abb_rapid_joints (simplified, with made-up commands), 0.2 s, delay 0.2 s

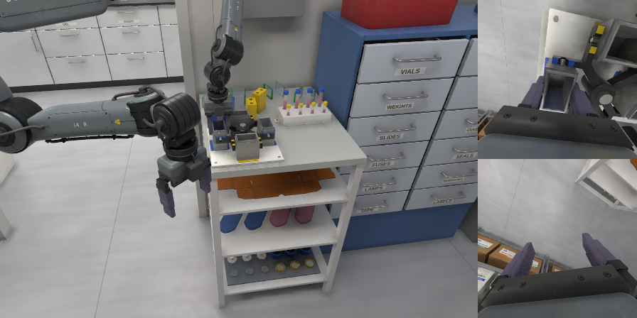R joints 20 -7 -42 81 37 -104 6, 463 14 176, 0 0 -100, 0 100 0, 94. L joints 49 78 -113 117 -33 -31 74, 187 383 76, -1 -1 -100, 63 77 -1, 50. Torso joints 654. Base. Camera 915 -310 679, -54 60 -59, 74 67 -1
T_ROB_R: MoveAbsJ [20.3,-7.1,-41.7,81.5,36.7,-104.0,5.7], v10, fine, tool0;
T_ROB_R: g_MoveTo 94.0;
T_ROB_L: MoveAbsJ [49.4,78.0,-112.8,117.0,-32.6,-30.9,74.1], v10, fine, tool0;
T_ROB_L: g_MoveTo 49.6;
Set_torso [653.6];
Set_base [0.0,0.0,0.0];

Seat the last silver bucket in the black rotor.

T_ROB_L: MoveAbsJ [48.9,77.3,-112.9,116.1,-32.0,-30.6,73.8], v20, fine, tool0;
T_ROB_L: g_MoveTo 61.6;
Set_base [0.0,-0.3,0.0];
